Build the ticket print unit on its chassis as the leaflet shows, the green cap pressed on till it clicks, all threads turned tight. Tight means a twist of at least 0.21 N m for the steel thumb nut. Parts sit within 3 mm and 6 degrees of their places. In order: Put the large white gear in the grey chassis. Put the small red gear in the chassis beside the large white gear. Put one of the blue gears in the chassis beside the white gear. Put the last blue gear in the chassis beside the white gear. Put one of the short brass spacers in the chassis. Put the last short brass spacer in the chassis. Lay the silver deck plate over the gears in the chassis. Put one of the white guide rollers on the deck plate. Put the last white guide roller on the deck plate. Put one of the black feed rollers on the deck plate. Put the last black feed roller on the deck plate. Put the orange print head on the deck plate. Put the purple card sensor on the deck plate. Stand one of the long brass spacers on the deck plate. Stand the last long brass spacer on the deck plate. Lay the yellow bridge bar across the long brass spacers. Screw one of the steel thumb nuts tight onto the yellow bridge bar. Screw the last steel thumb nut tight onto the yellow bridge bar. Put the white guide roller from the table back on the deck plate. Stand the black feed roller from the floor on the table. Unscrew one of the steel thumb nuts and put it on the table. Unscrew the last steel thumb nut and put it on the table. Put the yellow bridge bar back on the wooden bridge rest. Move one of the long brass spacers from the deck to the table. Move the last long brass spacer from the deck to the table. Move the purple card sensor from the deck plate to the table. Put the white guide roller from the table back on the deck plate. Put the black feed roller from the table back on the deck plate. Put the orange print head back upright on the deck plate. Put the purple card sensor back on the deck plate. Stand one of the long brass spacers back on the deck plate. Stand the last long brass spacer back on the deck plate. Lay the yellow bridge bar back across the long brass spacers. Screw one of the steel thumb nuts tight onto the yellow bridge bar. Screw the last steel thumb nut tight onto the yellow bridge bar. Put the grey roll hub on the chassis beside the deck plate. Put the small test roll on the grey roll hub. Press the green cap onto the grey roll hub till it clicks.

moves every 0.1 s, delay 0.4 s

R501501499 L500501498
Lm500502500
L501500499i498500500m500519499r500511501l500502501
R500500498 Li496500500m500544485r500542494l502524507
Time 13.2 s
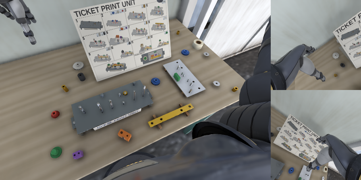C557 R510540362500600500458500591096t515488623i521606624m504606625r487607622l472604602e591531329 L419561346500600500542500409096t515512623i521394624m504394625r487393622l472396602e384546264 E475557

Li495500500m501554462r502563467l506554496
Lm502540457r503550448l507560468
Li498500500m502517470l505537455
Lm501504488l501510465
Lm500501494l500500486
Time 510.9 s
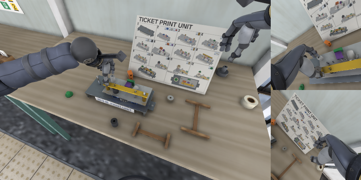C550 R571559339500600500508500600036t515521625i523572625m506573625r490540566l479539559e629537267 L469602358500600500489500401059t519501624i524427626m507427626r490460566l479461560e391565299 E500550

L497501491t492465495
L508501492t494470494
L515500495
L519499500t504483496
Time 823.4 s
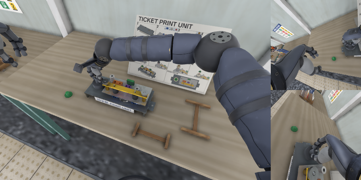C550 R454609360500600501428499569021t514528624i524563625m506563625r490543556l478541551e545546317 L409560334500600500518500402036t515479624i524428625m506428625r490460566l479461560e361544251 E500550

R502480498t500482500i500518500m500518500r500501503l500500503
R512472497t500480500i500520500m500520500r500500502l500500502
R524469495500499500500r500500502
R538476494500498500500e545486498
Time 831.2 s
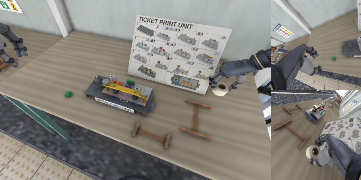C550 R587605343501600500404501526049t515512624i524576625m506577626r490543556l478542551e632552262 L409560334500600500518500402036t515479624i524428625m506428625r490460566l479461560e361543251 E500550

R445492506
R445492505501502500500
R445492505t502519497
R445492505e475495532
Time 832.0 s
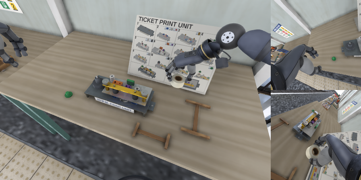C550 R541599349500600500405500530049t515513624i524576626m506577626r490543556l478542551e620547284 L410560334500600500518500402036t515479624i524428625m506428625r490460566l479461560e361543251 E500550

R445492506501501501500e463494526
R445493505500502501500
R445492505
R446492505501501500500
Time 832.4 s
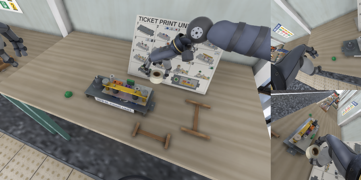C550 R518595352500600499405501532049t516513624i524577626m506577626r490543556l478542551e606542298 L410560334500600500518500402036t515479624i524428625m506428625r490460566l479461560e361543251 E500550

R446492505501501500500e457496516
R445493505e454496514
R445493505501501500500e454499511
R446495506e454503508
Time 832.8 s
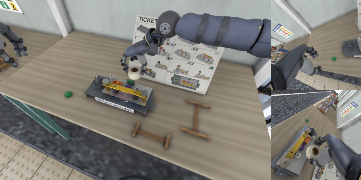C550 R495592355500600499406500534049t516513624i524577626m506577626r490543556l478542551e589539308 L410560334500600500518500402036t515479624i524428625m506428625r490460566l479461560e361543251 E500550

R448500506500501500500e454507505
R455509504
R466517503
R481521501
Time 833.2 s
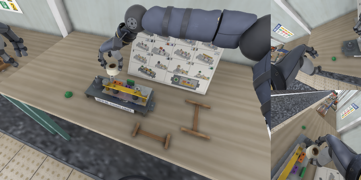C550 R475589358500600500406500535049t516513624i524577626m506577626r490543556l478542551e568536315 L410560334500600500518500402036t515479624i524428625m506428625r490460566l479461560e361543251 E500550

R491519499 L498500498
R497512499
R498504498501500501500
hold
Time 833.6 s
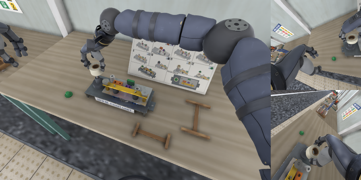C550 R455593360500600499406501535049t516513624i524577626m506577626r490543556l478542551e549539316 L410560334500600500518500402036t515479624i524428625m506428625r490460566l479461560e362543251 E500550

hold
hold
hold
R500501499
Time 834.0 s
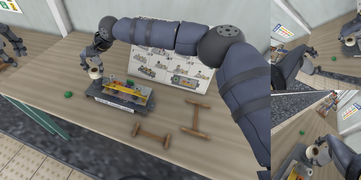C550 R454597360500600500406500535049t516513624i524577626m506577626r490543556l478542551e546542316 L409560334500600500518500402036t515479624i524428625m506428625r490460566l479461560e361543251 E500550

R501501499
hold
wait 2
R498504499500500499500
R497507499499500498500
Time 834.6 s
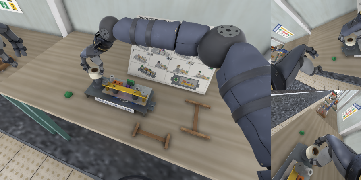C550 R454597360499600500406499535049t516513624i524577626m506577626r490543556l478542551e547542316 L409560334500600500518500402036t515479624i524428625m506428625r490460566l479461560e361543251 E500550

R497508498
R498507498t500519498m499490497
R499508499e505514501
R500510499
R500516499 L499501499
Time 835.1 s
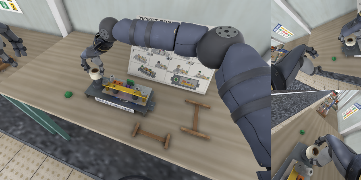C550 R454598360500600500406500535049t516513624i524577626m506577626r490543556l478542551e545543316 L409560334500600500518500402036t515479624i524428625m506428625r490460566l479461560e361543251 E500550

R499520499
R499518498
R499512498
R499506498e504512500 Le503495511
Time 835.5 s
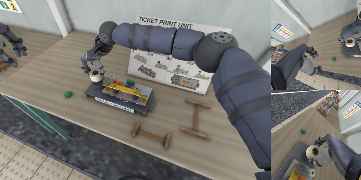C550 R454602360501600499406501535049t515512625i524576626m506576625r490543556l478542551e545546317 L409560334500600500518500402036t515479624i524428625m506428625r490460566l479461560e361543251 E500550

L499501498
hold
hold
hold
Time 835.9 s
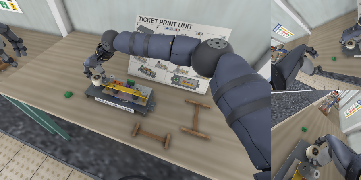C550 R454609360501600499406501535049t515512625i524576626m506576625r490543556l478542551e545550317 L409560334500600500518500402036t515479624i524428625m506428625r490460566l479461560e361543251 E500550

Rt501515498i499493499m500493498
Rt500505500i500498500m500498500
R499500499t500499500i500501500m500501500
Rt500498500i500502500m500502500
Rt500497500i500503500m500503500
R499501498t500496500i500504500m500504500
Rt500496500i500508500m500507500r500498504l500499502
Rt500499500r500499503l501498505
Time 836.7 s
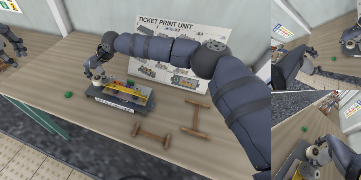C550 R454609360501600499406501535051t515511625i524576626m506577625r490543556l478542551e545552317 L409560334500600500518500402036t515479624i524428625m506428625r490460566l479461560e361543251 E500550

Rt500501500i500504500r500498507l500499504
Rr500500504
R499499499m501501500r500500504l500500502 Lm500499500
R500490498r500500502 L499498502
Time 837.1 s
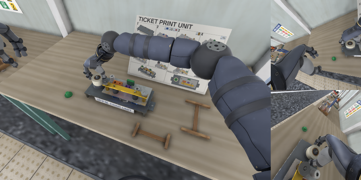C550 R454609360501600499406501535061t515507625i524582626m506582625r490542557l478541552e545552317 L409560334500600500518500402036t515479624i524428625m506428625r490460566l479461560e361543251 E500550

R502480498500501500500r500500502 L501498506
R513471496500503500500l500500502 L503513511500498500500
R526467494500505500500r500500501 L505532515500496500500
R538471493500510500500r500499501l501500501e545477498 L506544517500493500500
